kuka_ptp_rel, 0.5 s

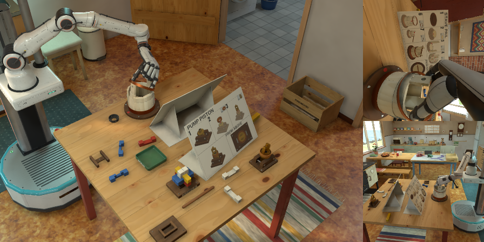R joints -66 53 60 -86 95 25, 527 519 170, 18 -67 -72, 97 26 0, 74, tips 21 -1 179, 22 127 179, 9 62 105, -14 57 94, -30 55 85. Torso joints 535. Base. Camera 2011 -389 1464, -58 46 -68, 62 78 0

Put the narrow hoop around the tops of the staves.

PTP_REL {A1 -0.05, A2 -0.49, A3 -0.75, A4 -0.21, A5 0.94, A6 -1.42}
GRIP(135.2)
SET_thumb({thumb_x 2.2, thumb_y -0.3, thumb_z 0.4})
